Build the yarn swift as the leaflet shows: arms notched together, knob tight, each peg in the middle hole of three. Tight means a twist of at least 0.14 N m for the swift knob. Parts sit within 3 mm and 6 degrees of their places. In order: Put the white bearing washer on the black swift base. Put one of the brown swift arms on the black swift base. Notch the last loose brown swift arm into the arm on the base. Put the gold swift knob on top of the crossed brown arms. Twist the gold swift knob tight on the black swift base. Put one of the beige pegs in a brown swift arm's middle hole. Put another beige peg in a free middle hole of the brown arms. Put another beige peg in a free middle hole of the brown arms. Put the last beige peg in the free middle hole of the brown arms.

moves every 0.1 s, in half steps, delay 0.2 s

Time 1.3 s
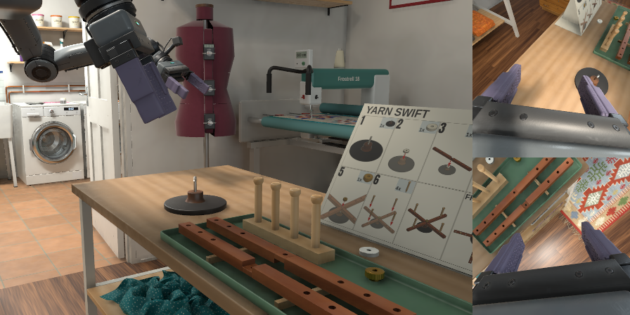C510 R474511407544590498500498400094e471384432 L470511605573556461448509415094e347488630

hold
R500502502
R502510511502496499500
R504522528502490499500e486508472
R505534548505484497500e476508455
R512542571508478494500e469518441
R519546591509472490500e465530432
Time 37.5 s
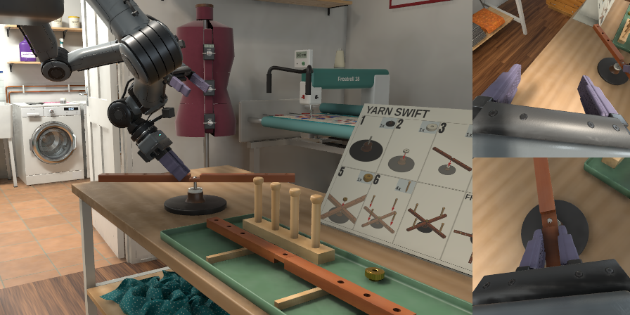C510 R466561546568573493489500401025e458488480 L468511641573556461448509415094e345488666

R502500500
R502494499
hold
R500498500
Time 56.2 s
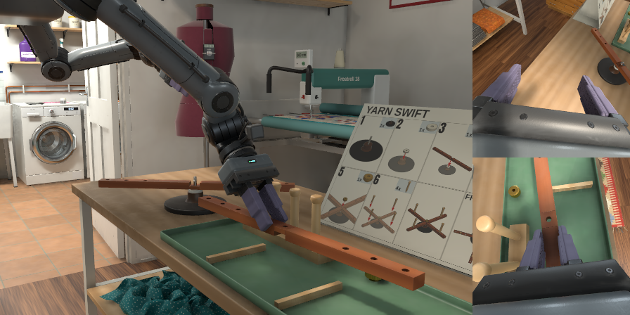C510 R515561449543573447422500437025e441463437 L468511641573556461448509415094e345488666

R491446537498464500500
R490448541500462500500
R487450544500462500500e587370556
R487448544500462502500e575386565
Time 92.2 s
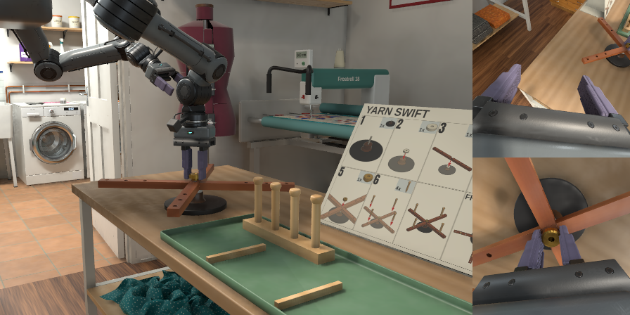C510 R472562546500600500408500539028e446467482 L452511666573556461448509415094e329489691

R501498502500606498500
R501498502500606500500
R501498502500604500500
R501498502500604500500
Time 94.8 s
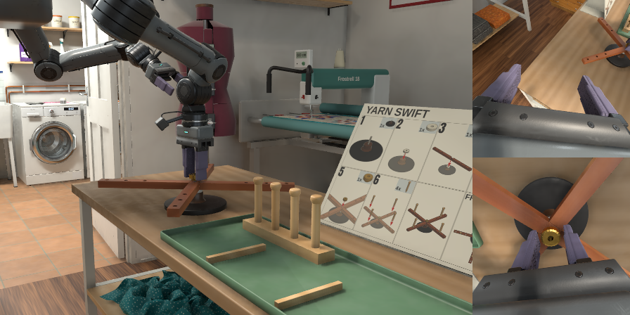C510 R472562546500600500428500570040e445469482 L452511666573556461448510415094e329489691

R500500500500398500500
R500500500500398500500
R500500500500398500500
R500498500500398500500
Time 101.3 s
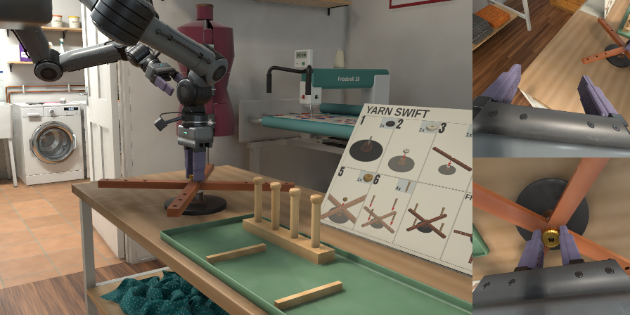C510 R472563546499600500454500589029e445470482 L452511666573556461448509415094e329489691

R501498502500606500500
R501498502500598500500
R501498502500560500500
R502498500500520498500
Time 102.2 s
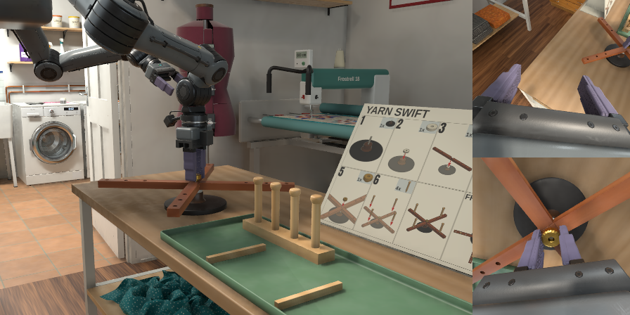C510 R472563546500600500547500588028e442474482 L452511666573556461448509415094e329489691

hold
hold
hold
hold
R499500498500492500500
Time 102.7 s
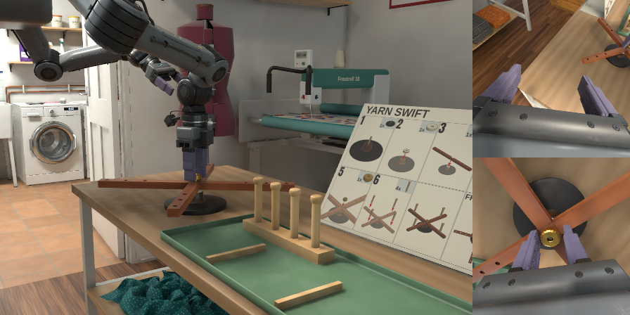C510 R472562546500600500548500588040e442474483 L452511666573556461448510415094e329489691

R499500498500456500500
R500500500500418500500
R500500500500402500500
R500500500500400500500
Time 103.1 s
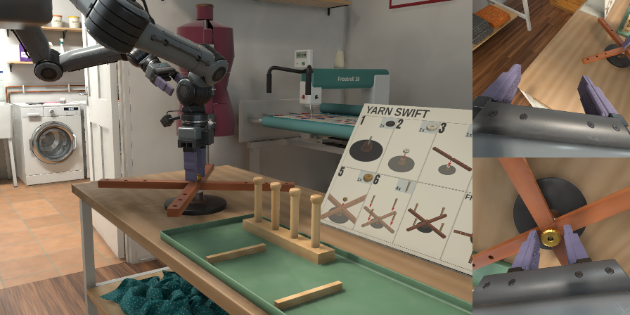C510 R472562546500600500526500597040e442473482 L452511666573556461448509415094e329489691

R500500500500398500500
R500500498500398500500
R500500500500398500500
R500500500500398500500
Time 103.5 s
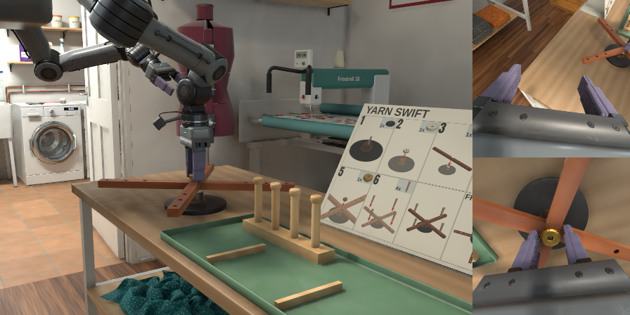C510 R472562546500600500451500587040e444470482 L452511666573556461448510415094e329489691

R500500500500398500500
R500500500500398500500
R500500500500398500500
R500500500500398500500e512484503
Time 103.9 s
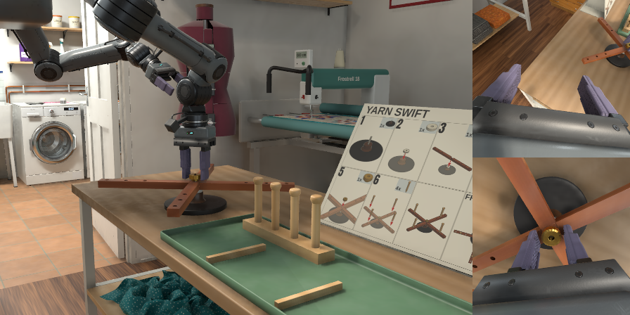C510 R472562546500600500404500528040e446468482 L452511666573556461448510415094e329489691

R498500500500398500500
R500500500500398500500
R500500500500398500500
R500500500500398500500
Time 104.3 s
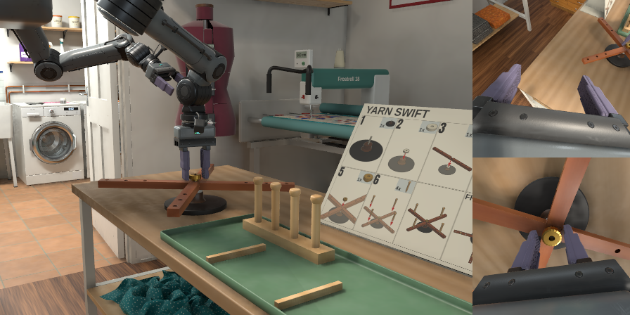C510 R472562546500600500412500452040e448465482 L452511666573556461448510415094e329489691

R500498500500398500500
R500500500500398500500
R500500500500398500500
R500500500500398500500
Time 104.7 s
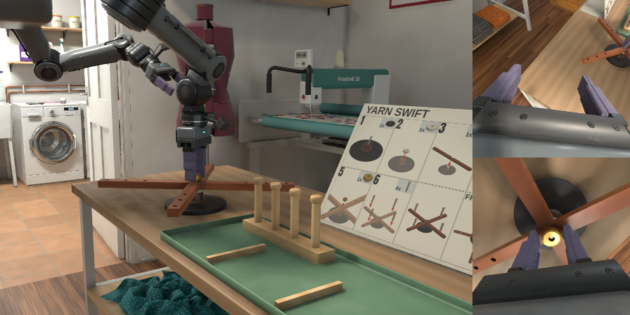C510 R472562546500600500471500404040e450463483 L452511666573556461448509415094e329489691

R500500500500398500500
R500500500500398500500
R500500500500398500500
R500500500500400502500
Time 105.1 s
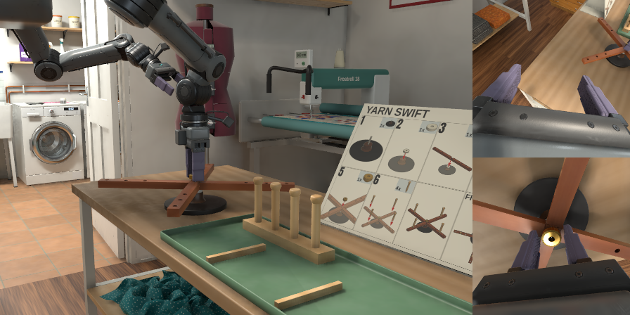C510 R472562546500600500546500411040e451461483 L452511666573556461448509415094e329489691

R500500500500400502500
R500500500502398500500
R500500500502398500500
R500498500500398500500
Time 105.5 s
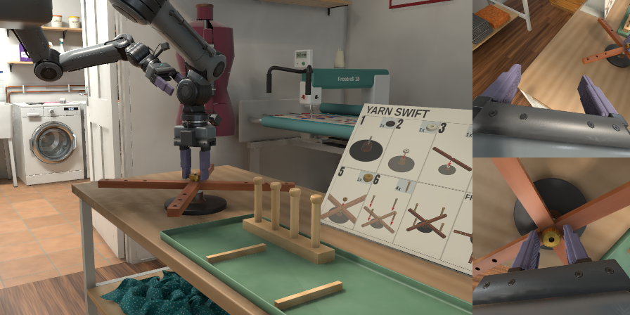C510 R472562546500600500595500469040e452460484 L452511666573556461448510415094e329489691

R500500500500398500500
R500500500500402500500
R500502500500426500500
R500502500500454500500
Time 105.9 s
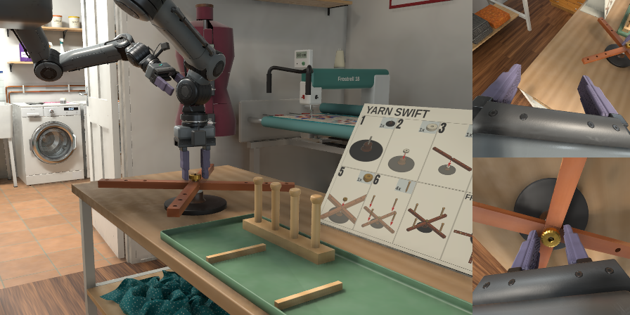C510 R472562546500600500590500544040e453458484 L452511666573556461448510415094e329489691

R500502500500478500500
R500500500500492500500
hold
hold
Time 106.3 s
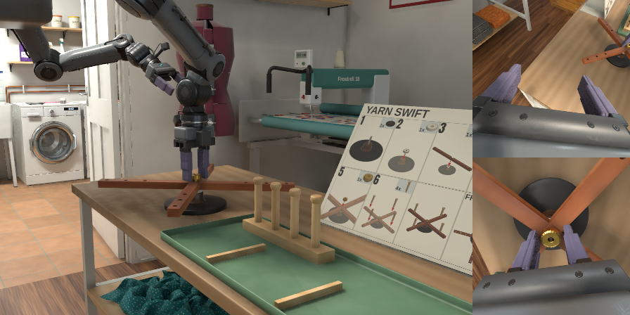C510 R472563546500600500572500570040e454457484 L452511666573556461448509415094e329489691

R500500500500502500460
hold
hold
hold
hold
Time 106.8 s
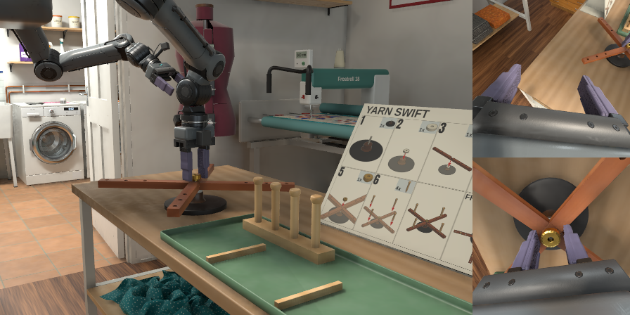C510 R472563546500600500572500569040e454457484 L452511666573556461448509415094e329489691

hold
R502500500
hold
R502500500500506500500
R502500500500544500500
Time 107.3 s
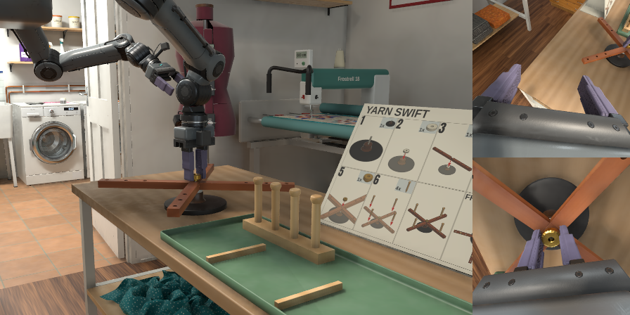C510 R472563546500600500572500569029e454457484 L452511666573556461448509415094e329489691

R502500500500584500500
R502500500500602500500
R502500500500604500500
R502500500500604500500
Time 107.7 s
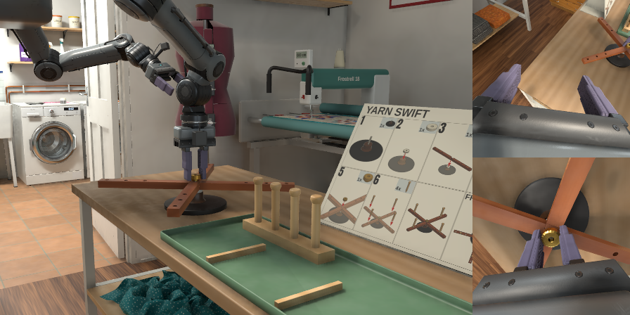C510 R472563546500600500594500534029e453458484 L452511666573556461448509415094e329489691

R502500500500604500500e498502500
R502500500500604500500
R502500500500604500500
R500500500500606500500
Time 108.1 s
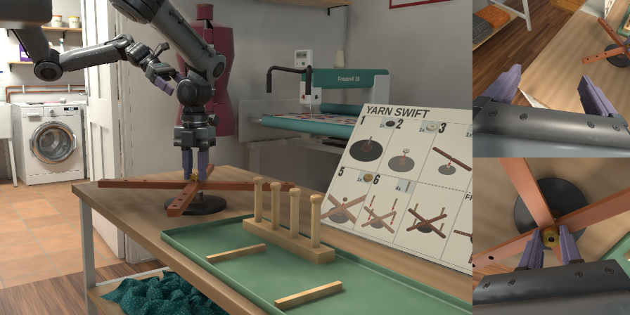C510 R472563546500600500590500457029e452459483 L452511666573556461448510415094e329488691

R500500500498606500500
R500500500498604500500
R500500500500604500500
R500500500500604500500
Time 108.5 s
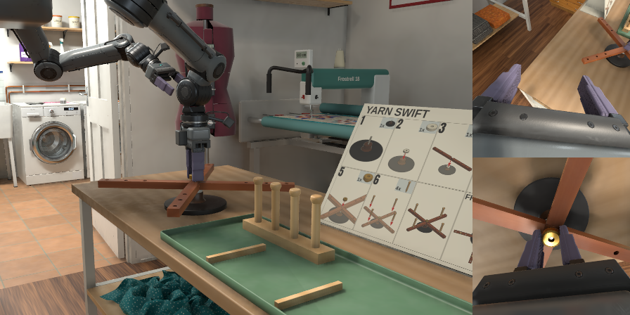C510 R472563546500600500531500405029e451461483 L452511666573556461448509415094e329488691

R500500502498604500500
R500500502500606500500
R500500502500604500500
R500500502500604500500
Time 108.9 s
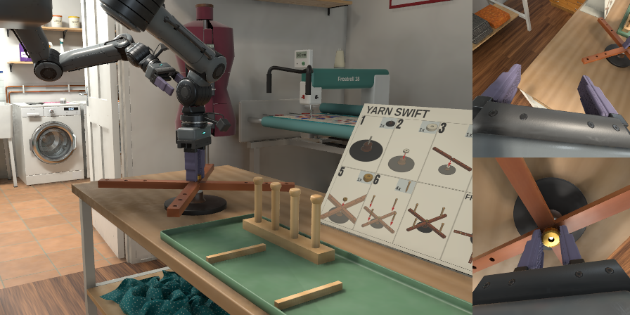C510 R472563546500600500454500411029e450463483 L452511666573556461448509415094e329488691

R501500502500606500500
R501498502500606500500
R501498502500604500500
R501498502500604500500
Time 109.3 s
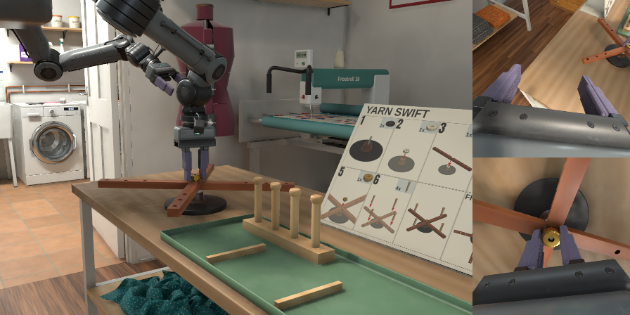C510 R472563546500600500404500471029e448466482 L452511666573556461448509415094e329488691

R501498502500604500500e496506499
R501498502500604500500
R501498502500604500500
R501498502500606500500
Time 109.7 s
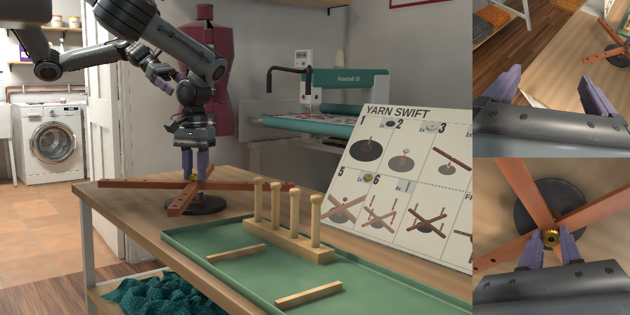C510 R472563546500600500412500548029e446468482 L452511666573556461448509415094e329489691

R501498502500606500500
R501498502500604500500
R501498502500604500500
R501498502500604500500
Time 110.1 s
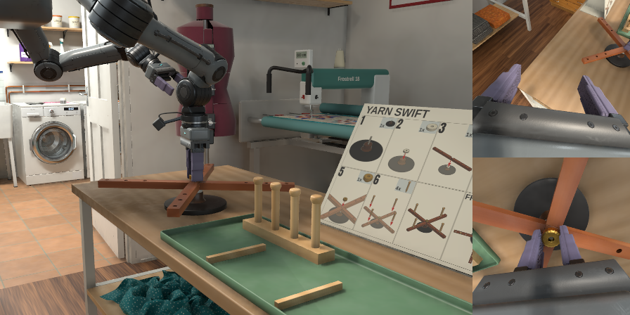C510 R472563546500600500473500596029e444470482 L452511666573556461448509415094e329489691

R502498500498596500500
R502498500498560500500
R502498500500522500500
hold
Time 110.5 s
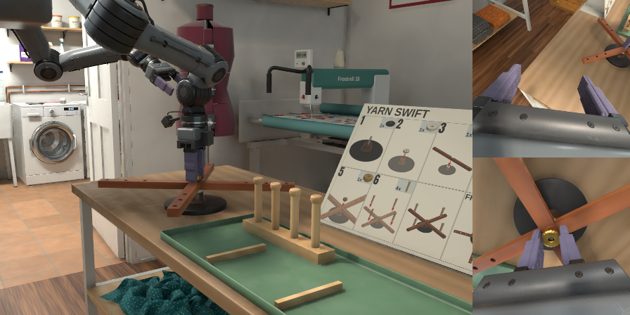C510 R472563546500600500544500590029e442473483 L452511666573556461448509415094e329489691

hold
R502498500500500500515
R502498500500500500511
hold
hold
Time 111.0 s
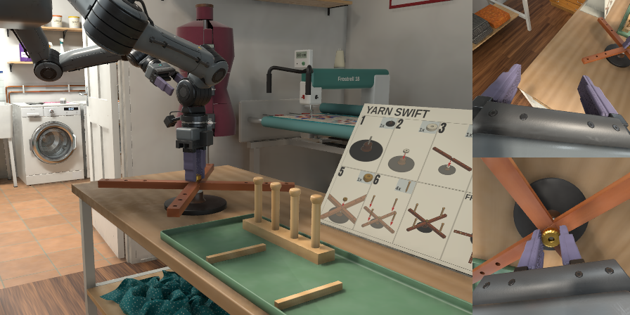C510 R472563546500600500547500588029e442474483 L452511666573556461448509415094e329489691

hold
hold
R500500500500476500500
R500500500500436500500
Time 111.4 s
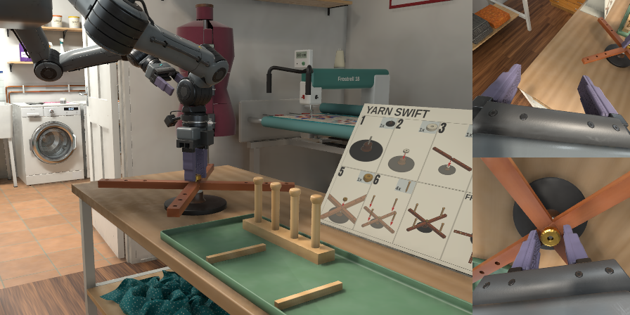C510 R472563546500600500547500588040e442474483 L452511666573556461448509415094e329489691

R500500500500408500500
R500500500500398500500
R500500500500398500500
R500500500500398500500
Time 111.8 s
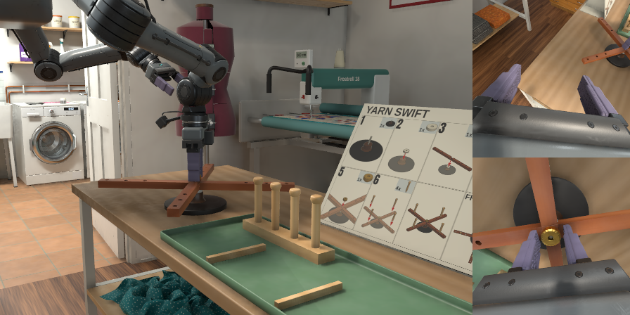C510 R472563546500600500498500600040e443472483 L452511666573556461448509415094e329489691

R500500500500398500500
R500500500500398500500
R498500500500398500500
R500500500500398500500
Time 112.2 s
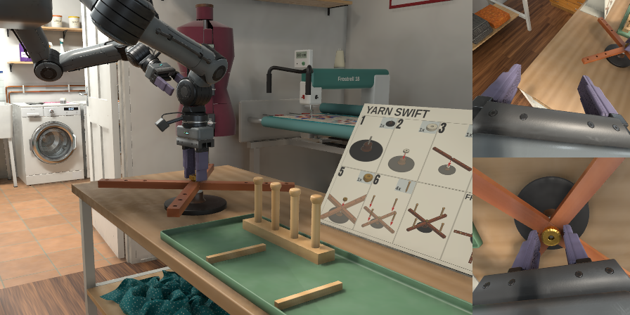C510 R472563546500600500428500570040e445470482 L452511666573556461448509415094e329489691

R500500500500398500500
R500500500500398500500
R500500500500398500500
R500500500500398500500
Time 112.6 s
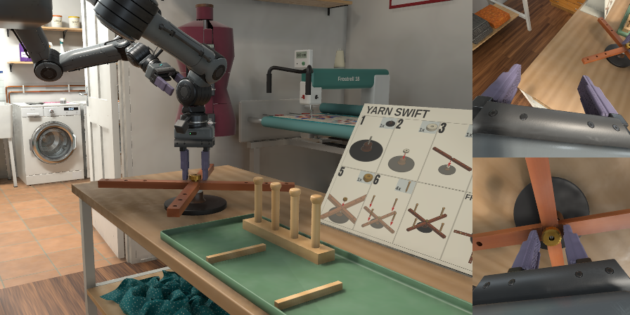C510 R472563546500600500400500499040e447467482 L452511666573556461448510415094e329489691

R500500500500398500500
R500500500500398500500
R500498500500398500500
R500500500500398500500
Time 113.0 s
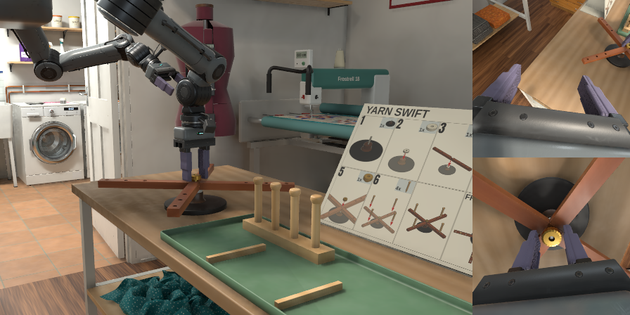C510 R472563546500600500430500429040e448465482 L452511666573556461448510415094e329489691

R500500500500400500500
R500500500500398500500e512484503
R500500500500398500500
R502500500500398500500
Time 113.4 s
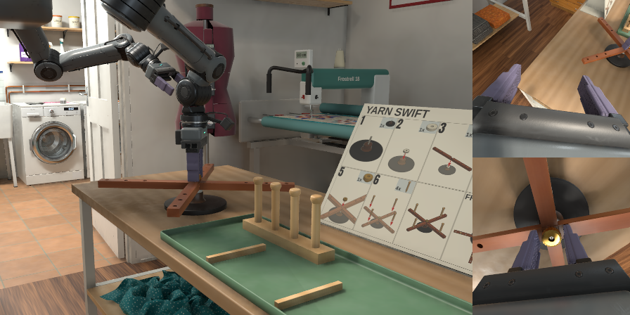C510 R472563546500600500499500400040e450463483 L452511666573556461448509415094e329489691

R500500500500398502500
R500500500500398502500
R500498500500398500500
R500500500500398500500
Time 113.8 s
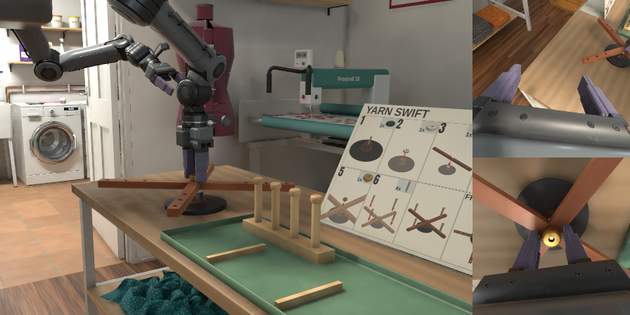C510 R472563546500600500570500429040e452460483 L452511666573556461448509415094e329489691

R500500500502398500500
R500500500502398500500
R500500500500400500500
R500500500500398500500
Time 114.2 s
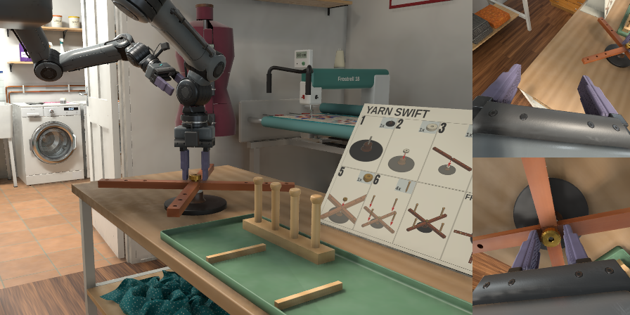C510 R472563546500600500600500498040e453459484 L452511666573556461448510415094e329489691

R500500500500412500500
R500502500500440500500
R500502500500466500500
hold
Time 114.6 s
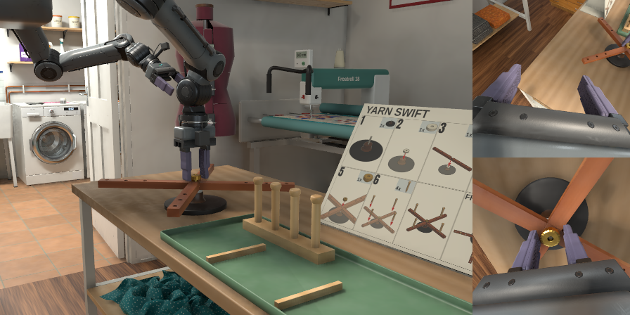C510 R472563546500600500578500562040e454457484 L452511666573556461448509415094e329489691

R500500500500498500500
hold
hold
R500500500500500500460
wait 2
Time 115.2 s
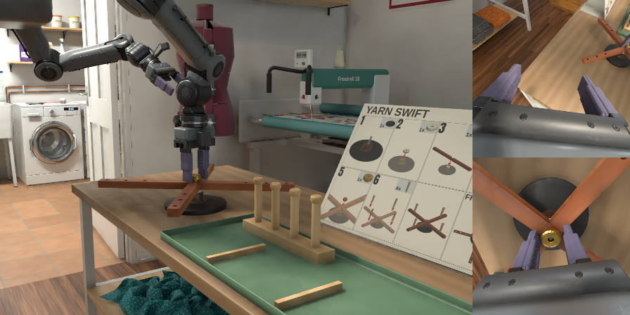C510 R472563546500600500572500570040e454457484 L452511666573556461448509415094e329489691

hold
hold
hold
R502500500500522500500
R502500500500562500500
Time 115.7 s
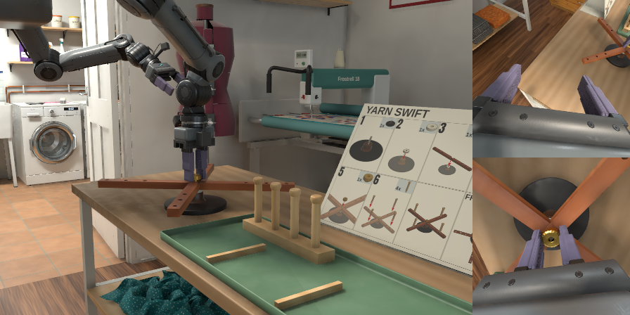C510 R472563546500600500572500570028e454457484 L452511666573556461448509415094e329489691

R502500500500590500500
R502500500500598500500
R502500500500598500500
R502500500500596500500
